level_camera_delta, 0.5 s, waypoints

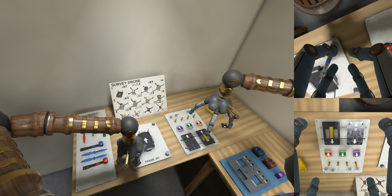R 402 622 521, 0 100 0, -90 0 43, 195, tips 0 -110 179, 109 0 179, 0 109 179, -109 0 179. L -48 764 348, 0 100 0, -75 0 -66, 42, tips 0 31 178, 31 0 179, 0 -31 179, -30 0 179. Base. Camera 852, 4 68 74, 100 -6 0

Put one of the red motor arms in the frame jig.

R500500500500500500500t500500500m500500500r500500500 L436500504499397500501t500501500i500500500m500500500r500500500 B500500500
